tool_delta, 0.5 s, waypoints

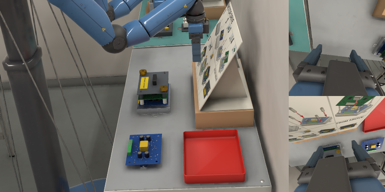R 126 735 1611, 0 100 0, -10 0 -99, 94. L 7 797 2099, 0 100 0, -10 0 -99, 94. Base. Camera 987, -4 49 87, 100 9 0

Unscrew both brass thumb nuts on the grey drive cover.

R432491557500500515458 L486572510500500567450
